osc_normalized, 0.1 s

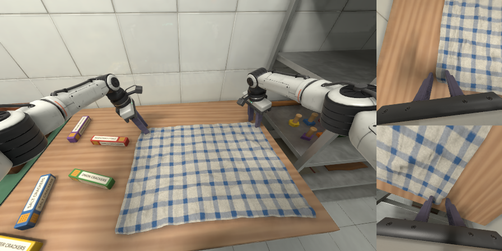R 651 -402 23, 8 -30 -95, 97 26 -1, 40. L 663 148 23, 8 -30 -95, -96 -27 0, 39. Base. Head -6 43. Camera 153 -9 499, 73 -8 -68, -11 -99 0

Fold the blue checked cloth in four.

[0.002, -0.006, -0.015, 0.000, 0.000, 0.000, 0.37, 0.002, -0.002, -0.019, 0.000, 0.000, 0.000, 0.39, 0.000, 0.000, 0.000, 0.000, 0.000]
